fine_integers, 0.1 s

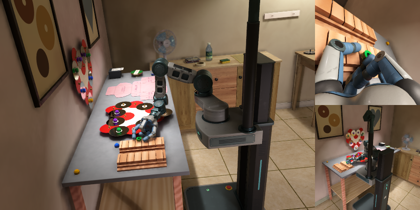R 496 74 42, 49 83 -26, 86 -51 0, 47, tips 0 -33 158, -23 0 98, 0 33 158, 13 0 133. Base. Camera 390 1329 793, -1 -91 -41, -100 5 -9
49563,7356,4210,-18233,-10482,-14032,4664,0,-3291,15775,-2261,0,9783,0,3273,15787,1309,0,13326,0,0,0

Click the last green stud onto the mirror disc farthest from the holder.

49534,7343,4218,-18240,-10480,-14019,3781,0,-2791,15875,-2363,0,9905,0,2873,15887,1473,0,13170,22,0,-2
